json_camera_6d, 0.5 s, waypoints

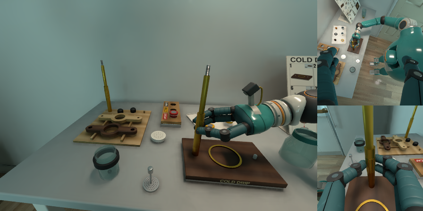R 106 54 322, -96 22 18, 7 -41 91, 11, tips 0 -14 145, 12 14 147, -12 15 147. L -125 -367 16, 69 68 24, 9 25 -96, 126, tips 0 75 145, 12 -74 147, -12 -74 147. Base. Head -9 24. Camera 1053, 0 -91 -41
{"right": {"position": [0.106, 0.054, 0.322], "rotation": [-0.272, -0.884, -0.380, 0.075, -0.413, 0.908], "gripper": 0.011, "thumb": [0.000, -0.014, 0.145], "index": [0.012, 0.014, 0.147], "middle": [-0.012, 0.015, 0.147]}, "left": {"position": [-0.125, -0.367, 0.016], "rotation": [0.717, -0.689, -0.107, 0.093, 0.247, -0.965], "gripper": 0.126, "thumb": [0.000, 0.075, 0.145], "index": [0.012, -0.074, 0.147], "middle": [-0.012, -0.074, 0.147]}, "base": [0.000, 0.000, 0.000], "head": [-0.150, 0.420]}

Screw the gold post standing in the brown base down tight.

{"right": {"position": [0.106, 0.056, 0.322], "rotation": [-0.253, -0.920, -0.299, 0.408, -0.381, 0.829], "gripper": 0.000, "thumb": [0.000, 0.005, 0.136], "index": [0.012, -0.002, 0.140], "middle": [-0.012, -0.003, 0.139]}, "left": {"position": [-0.125, -0.367, 0.016], "rotation": [0.717, -0.689, -0.107, 0.094, 0.247, -0.964], "gripper": 0.126, "thumb": [0.000, 0.075, 0.145], "index": [0.012, -0.074, 0.147], "middle": [-0.012, -0.074, 0.147]}, "base": [0.000, 0.000, 0.000], "head": [-0.155, 0.420]}
